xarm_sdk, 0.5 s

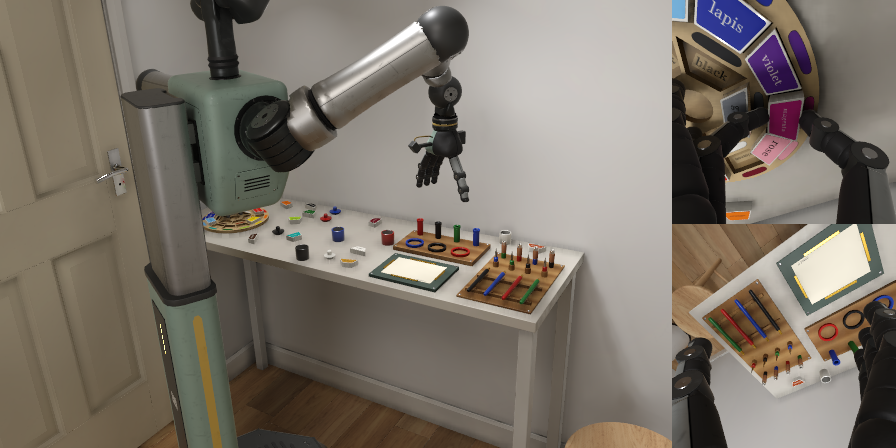R 522 -155 274, 0 0 -100, 0 100 0, 126, tips 0 -75 145, 23 74 147, 0 74 147, -23 74 147. L 240 715 34, 2 5 -100, 5 100 5, 25, tips 0 22 145, 23 -86 141, 0 -20 147, -23 -83 143. Base. Camera -399 -1347 797, 43 82 -38, 88 -48 -6
right.set_servo_cartesian([522.4, -155.3, 274.1, 179.9, 0.2, -180.0])
right.set_gripper_position(850)
right.move_thumb(0.0, -75.3, 145.1)
right.move_index(23.0, 73.7, 146.7)
right.move_middle(0.0, 73.7, 146.7)
right.move_ring(-23.0, 73.7, 146.7)
left.set_servo_cartesian([240.0, 715.1, 33.5, 177.2, 0.8, 177.0])
left.set_gripper_position(166)
left.move_thumb(0.0, 22.3, 144.8)
left.move_index(23.0, -86.3, 141.4)
left.move_middle(0.0, -20.0, 146.6)
left.move_ring(-23.0, -82.8, 142.7)
base.move(0.0, 0.0, 0.0)

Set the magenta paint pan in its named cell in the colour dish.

right.set_servo_cartesian([522.1, -155.5, 274.1, 179.9, 0.1, -180.0])
right.move_index(23.0, 73.6, 146.8)
right.move_middle(0.0, 73.6, 146.8)
right.move_ring(-23.0, 73.6, 146.8)
left.set_servo_cartesian([240.1, 715.7, 30.7, 182.2, 0.5, 177.0])
left.set_gripper_position(64)
left.move_thumb(0.0, 17.2, 143.6)
left.move_index(23.0, -86.2, 141.5)
left.move_middle(0.0, -12.0, 144.4)
left.move_ring(-23.0, -82.6, 142.9)
